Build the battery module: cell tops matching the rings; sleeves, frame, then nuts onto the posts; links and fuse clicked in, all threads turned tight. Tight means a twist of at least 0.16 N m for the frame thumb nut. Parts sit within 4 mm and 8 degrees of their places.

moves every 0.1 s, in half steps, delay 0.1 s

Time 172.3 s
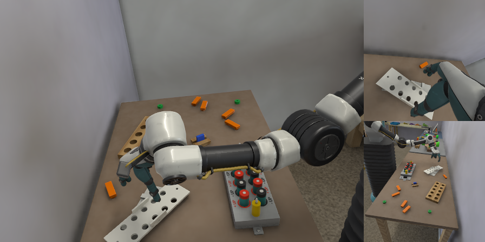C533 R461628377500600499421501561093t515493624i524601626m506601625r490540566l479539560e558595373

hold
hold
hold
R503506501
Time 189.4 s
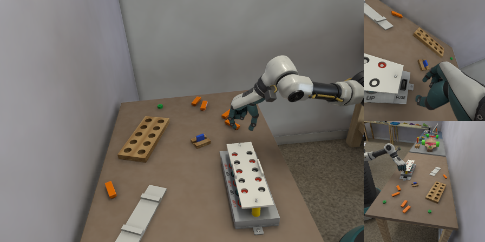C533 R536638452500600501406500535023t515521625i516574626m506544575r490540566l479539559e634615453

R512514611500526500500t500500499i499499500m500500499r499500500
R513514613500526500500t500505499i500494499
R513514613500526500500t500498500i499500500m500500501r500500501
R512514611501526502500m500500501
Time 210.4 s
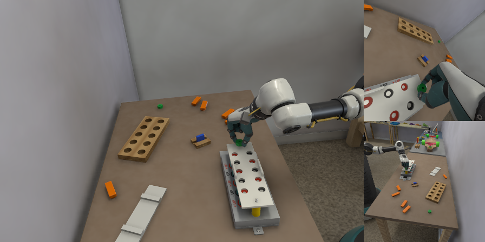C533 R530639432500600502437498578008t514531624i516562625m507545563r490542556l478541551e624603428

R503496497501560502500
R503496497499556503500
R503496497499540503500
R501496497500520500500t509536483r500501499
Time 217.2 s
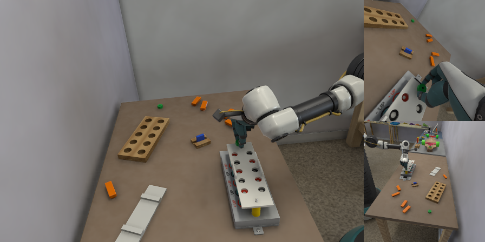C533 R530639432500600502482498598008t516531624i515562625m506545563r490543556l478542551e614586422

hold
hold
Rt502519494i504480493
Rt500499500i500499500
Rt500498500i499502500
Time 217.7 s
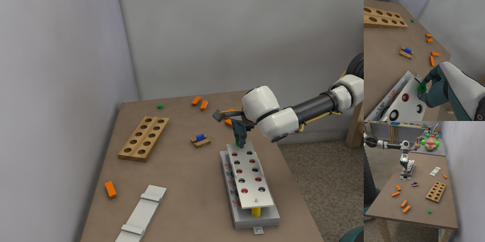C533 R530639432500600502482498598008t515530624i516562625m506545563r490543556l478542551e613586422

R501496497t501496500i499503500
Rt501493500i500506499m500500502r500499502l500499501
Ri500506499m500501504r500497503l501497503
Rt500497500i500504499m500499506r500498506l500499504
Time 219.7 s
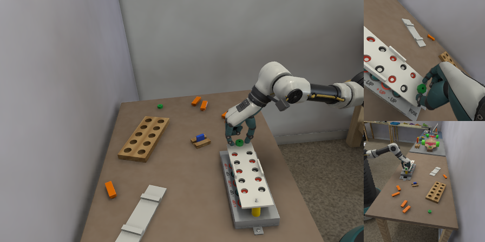C533 R530639431500600503403501476019t516523624i515570625m507544574r490540566l479539559e629612447

R502494499497388497500
R502494499497412497500t500504500i500496500
R504494499497452499500t500504500i500496500
Rt499504500i500496500
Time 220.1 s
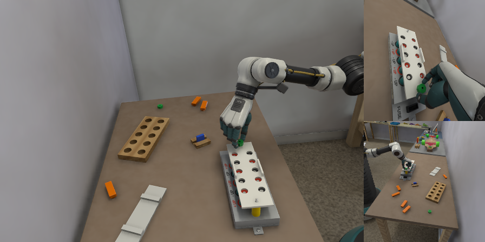C533 R529639431500600503444502417013t516527624i515567625m507544574r490540566l479539559e620602456

R504498499t499499500i500496500
R502498499500514500500i500496500
R502498499500538500500t501508498i501493498
R504498499500560500500t502524493i503480492m500500497r500500498l500500498
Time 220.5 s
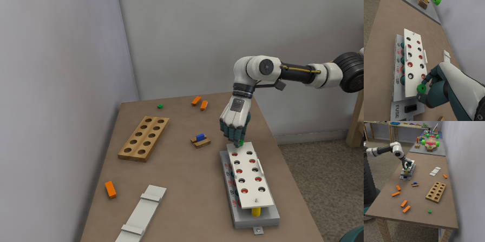C533 R530639431500600502448502415012t515527624i515563626m507544574r490540566l479539559e619601456

R504498499501568502500t504536485i506468484r500500497
R504496499501568502500t505537483i507465482m500500497l501500497
R502496499501568502500t505537483m500500497r500500497
R502496499501568502500i507465481m500500497r500500497l501501497
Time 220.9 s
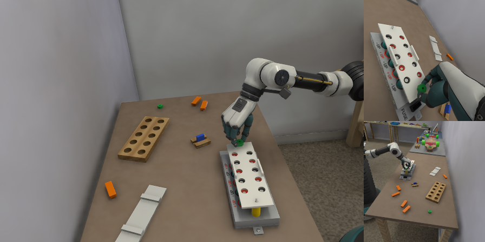C533 R530639431500600502417501444007t514530624i516562625m507544571r490540563l479539557e626609454

R501496497501570502500m500500497
R501496497501570502500m500500497r500500497l500500498
R501496497501568502500t506537483m500500497l500500498
R502496499501568502500m500500497r500501497l500500498
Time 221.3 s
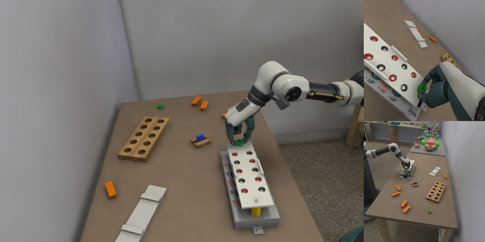C533 R530639431500600502401500487007t513530624i516562625m507544568r490540560l479540554e630612446

R502496499501570502500
R501496497501556502500m500500497l500501498
R503496497m500501498r499501499
R503496497500508500500
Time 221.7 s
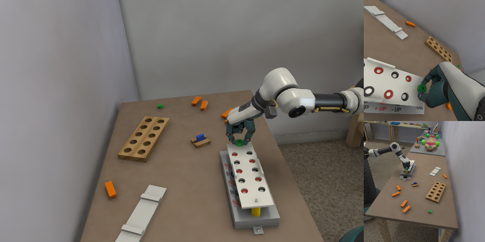C533 R530639431500600502405499531007t513530624i516562625m507544565r491541558l479540552e630611437

R502496499
Rt508536483r500501499l500501499
R502496499502504499500
R502496499502522499500
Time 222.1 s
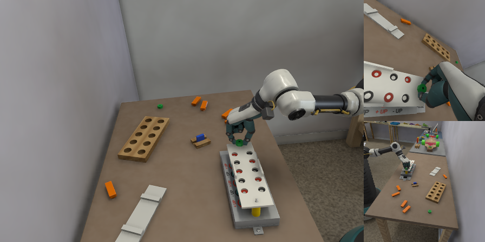C533 R530639431500600501406499535008t513531624i516562625m507545563r490542557l478541551e630611436

R503496497501544502500
R503496497501558502500
R501496497501562502500
R501496497501562502500
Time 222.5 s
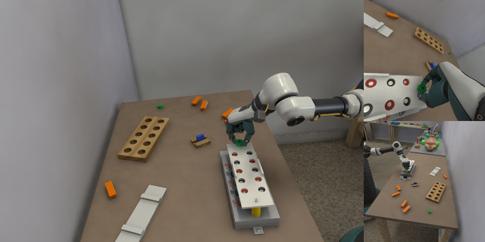C533 R530639431500600502417499556008t514531624i516562625m507545563r490542556l478542550e628608432

R503496497501562502500
R503496497501562502500
R501496497500560500500
R501496497498560501500
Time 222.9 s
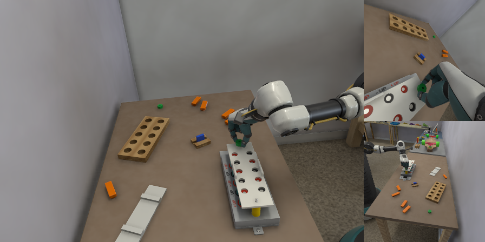C533 R530639431500600502447498585008t514531624i516562625m507545563r490542556l478542550e622600426

R501496497499558503500
R503496497501540502500
hold
hold
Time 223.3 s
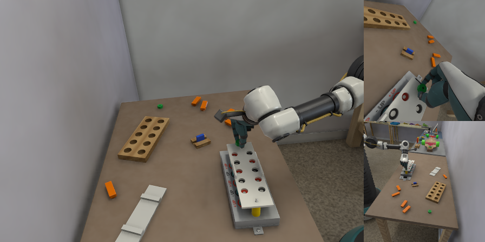C533 R530639431500600502481498598008t514531624i516562625m507545563r490542556l478542550e614587422

hold
Rt504519494i503481493
Rt499500500i500499500
Rt500498500i500502500
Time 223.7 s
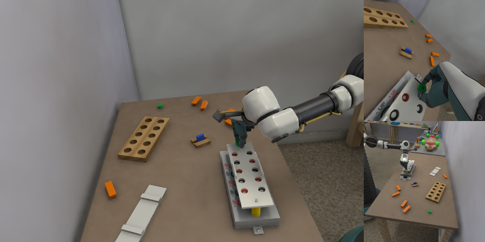C533 R530639431500600502482498598008t514531624i516562625m507545563r490542556l478542550e614586422

Rt500496500i500503500
R504496499t501493500i500505500m500500502r500499502l500499501
Ri500506499m500499506r500497503l501498505
Rt501496501i500504500r500499506l500499504
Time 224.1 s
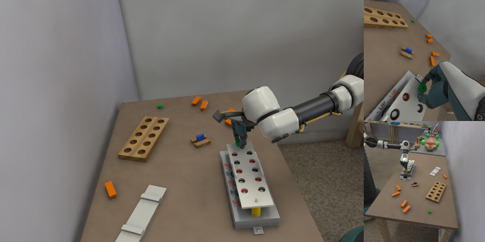C533 R530639431500600502482498598014t514527624i515567625m507545563r490542556l478542551e614586422

Rt501499500i500501500m499500506r500499504l501498504
Rm499500505r500500503l500499504
Rm500499505r500500502l501499504
R502494499500488500500r500500502
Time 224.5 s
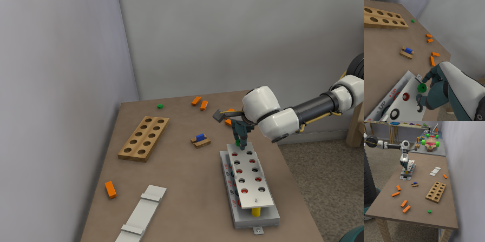C533 R530639431500600502482498598019t515523624i515571625m506544571r490540562l479539556e614586422

R502494499500464500500m500500502r500500502
R504496501500444500500r500500502l500500501
R504496501500436500500r500500502
R502496499499420498500
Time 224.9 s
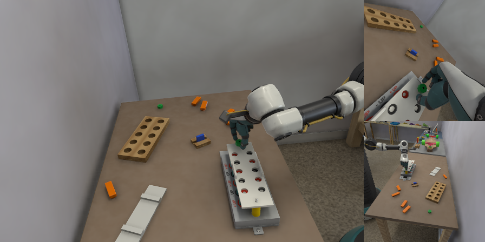C533 R530639431500600502462498593018t515523624i515570625m506543574r490540564l479539559e619595424

R502496499499400498500
R504498501501384497500
R503496501500378500500
R502496499499376498500
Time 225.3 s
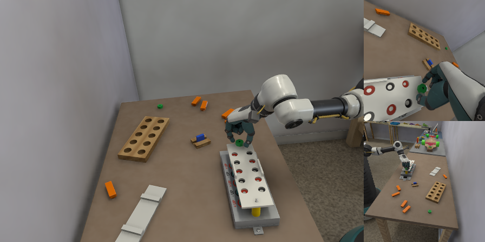C533 R530639431500600502415500553019t515523624i515570625m506543574r490540566l479539559e628608433

R502494499499378498500
R501494497499378498500
R501494497499380498500
R501494497499384498500t500504500i500495500
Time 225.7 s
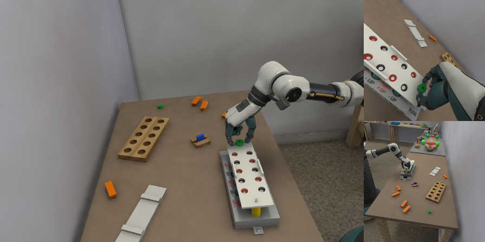C533 R530639431500600503404501473019t515523624i515570625m506543574r490540566l479539559e629611448

R502496499499386498500
R502494499497408499500
R502494499497446499500t500503500i500495500
R504496499t500503500i500495500
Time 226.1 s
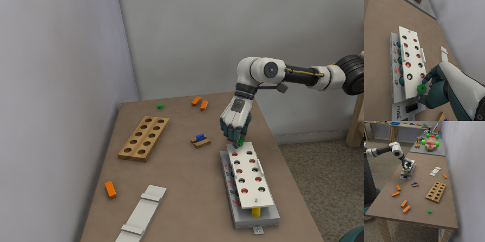C533 R530639431499600503447502415013t515527624i516566625m506543574r490540566l479539559e619601456

Rt500499500i500495500
R504498501500512500500
R502498499500536500500t501513497i502487496m500500499r500500499l500500499
R502498499500558500500t503528491i505474489m500500497r500500497l500500498
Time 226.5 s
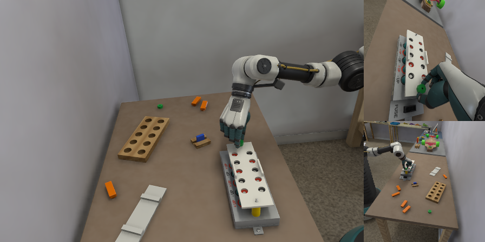C533 R530639431499600502453501412012t515526624i515563626m506544574r490540566l479539559e618600456

R504498501500568500500t504538483i507464480l501500497
R504496499501570502500m500500497r500500497l501501497
R504496499501568502500t505537483i508463480m500500497r500500497
R504496499501568502500m500500497r500500497l501501498
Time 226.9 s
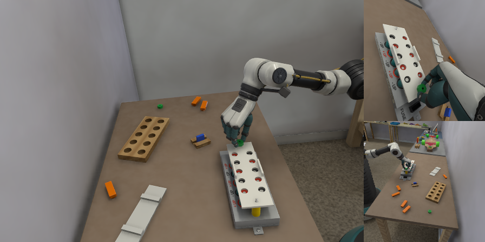C533 R530639431500600502421501439008t515530624i515561625m506544572r490540563l479539557e625608454

R504496499501568502500m500500497r500500497l500500498
R504498499501568502500
R503498497501568502500m500500497r500501497l500500498
R503498497500568500500
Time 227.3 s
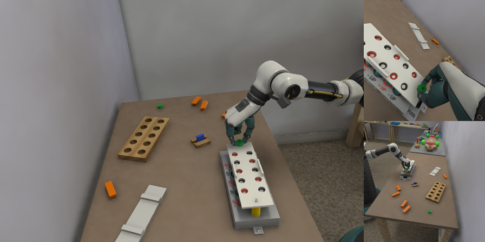C533 R530639431499600502402500481008t514530624i516561625m506544568r490540559l479540554e630612447

R503496497500568500500
R503496497500558500500m500500497r499501499l500501499
hold
R503496497502510499500
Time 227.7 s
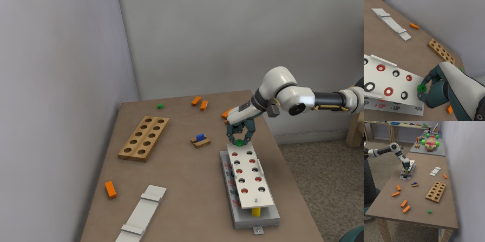C533 R530639431499600501403499525008t514530624i515561625m506544566r490541557l479540552e630612438

Rm500501498r500501499l500501499
hold
R503496497500502500500
R503496497500522500500
